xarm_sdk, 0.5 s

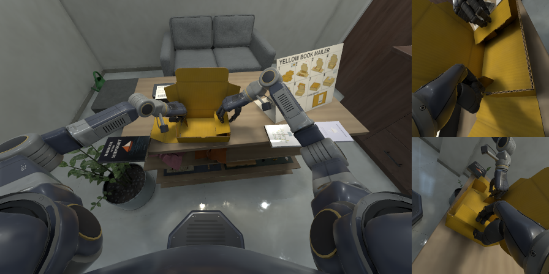R 541 -97 77, 0 12 -99, -3 99 12, 21, tips 16 30 124, 24 65 125, 6 67 125, -10 41 62, -21 40 56. L 572 124 37, 26 3 -96, -51 86 -11, 0, tips 21 -44 80, 17 -48 125, 6 -44 74, -10 -41 66, -22 -39 60. Base. Head 0 54. Camera 106 0 552, 58 0 -82, 0 -100 0
right.set_servo_cartesian([540.8, -97.3, 77.4, 173.3, 0.3, -178.5])
right.set_gripper_position(187)
right.move_thumb(15.9, 29.9, 123.7)
right.move_index(23.7, 65.5, 124.8)
right.move_middle(6.0, 66.6, 124.5)
right.move_ring(-9.7, 40.7, 62.2)
right.move_little(-21.4, 40.1, 56.3)
left.set_servo_cartesian([572.4, 124.5, 36.8, -173.4, 13.9, -147.8])
left.set_gripper_position(0)
left.move_thumb(20.7, -44.2, 80.1)
left.move_index(17.5, -48.2, 124.7)
left.move_middle(5.7, -43.6, 74.1)
left.move_ring(-10.1, -40.6, 66.0)
left.move_little(-21.9, -38.9, 59.9)
base.move(0.0, 0.0, 0.0)
head.move(0.0, 54.5)

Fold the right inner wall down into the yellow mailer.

right.set_servo_cartesian([539.3, -96.6, 81.1, 167.7, 0.3, -179.1])
right.set_gripper_position(334)
right.move_thumb(14.8, 18.5, 124.8)
right.move_index(23.7, 75.3, 125.7)
right.move_middle(6.0, 75.0, 125.4)
right.move_ring(-9.7, 40.6, 64.7)
right.move_little(-21.6, 39.7, 59.0)
left.set_servo_cartesian([574.6, 124.6, 36.0, -173.5, 13.8, -147.9])
left.move_thumb(20.7, -44.3, 79.9)
left.move_index(17.5, -48.2, 124.9)
left.move_middle(6.6, -43.6, 74.9)
left.move_ring(-9.9, -40.4, 66.8)
left.move_little(-22.0, -39.0, 60.7)
base.move(0.0, -0.1, 0.0)
